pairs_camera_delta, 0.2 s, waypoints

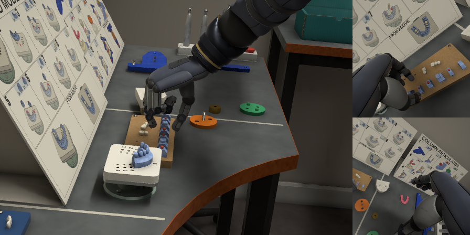R 114 -296 1146, -9 92 39, -98 -15 13, 96, tips 15 -12 123, 21 106 124, 4 106 125, -13 107 122, -28 104 102. L -21 9 1051, -12 92 38, 99 12 1, 14, tips 15 -26 124, 15 -68 125, 7 -43 74, -10 -40 66, -21 -39 59. Camera 472, 9 -92 -39

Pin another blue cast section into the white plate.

L: position x=-1 y=+10 z=+5 grip=-1 thumb thumb_x=+0 thumb_y=+0 thumb_z=+0 index index_x=+0 index_y=+0 index_z=+0 middle middle_x=+0 middle_y=+0 middle_z=+0 ring ring_x=+0 ring_y=+0 ring_z=+0 little little_x=+0 little_y=-1 little_z=-1
